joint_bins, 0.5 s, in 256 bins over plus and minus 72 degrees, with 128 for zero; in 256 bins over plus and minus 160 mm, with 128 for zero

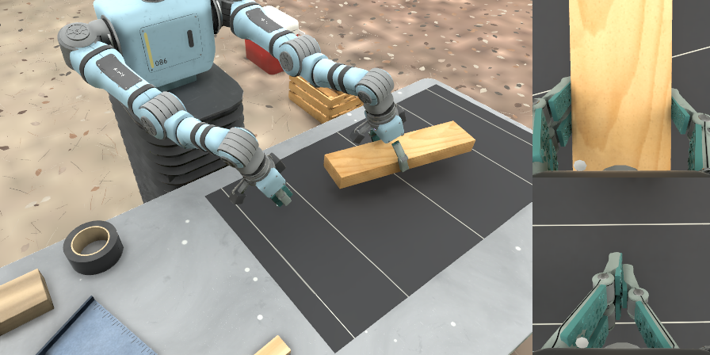R joints 69 -16 36 22 -98 -71, 546 32 72, 0 47 -88, 100 0 0, 0. L joints 78 3 25 -21 -95 69, 593 332 92, 9 38 -92, 97 -24 0, 89. Torso joints 205. Camera 1080 -362 772, -61 39 -69, 56 83 -2

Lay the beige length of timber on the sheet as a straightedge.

129 128 129 128 127 129 0 129 128 129 128 126 127 167 99
